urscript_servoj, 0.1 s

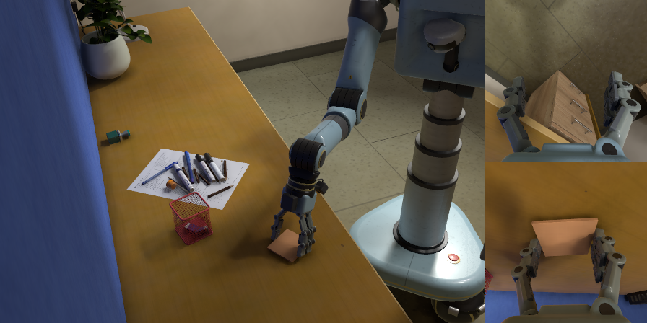R joints 43 -2 66 -5 -83 15, 675 -235 13, 37 -5 -93, 25 97 4, 71. L joints 53 0 63 0 -115 0, 613 241 83, -5 0 -100, 0 100 0, 104. Torso joints 370. Camera 1462 111 914, -69 -40 -60, -45 89 -7
servoj([0.7507, -0.0354, 1.1543, -0.0861, -1.4568, 0.2676]) # right
rq_move(81) # right
servoj([0.9323, 0.0006, 1.0994, 0.0030, -2.0059, 0.0001]) # left
rq_move(0) # left
set_torso([0.370])

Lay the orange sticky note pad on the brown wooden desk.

servoj([0.7525, -0.0376, 1.1418, -0.0931, -1.4489, 0.2683]) # right
rq_move(106) # right
servoj([0.9342, 0.0007, 1.0955, 0.0031, -2.0044, 0.0002]) # left
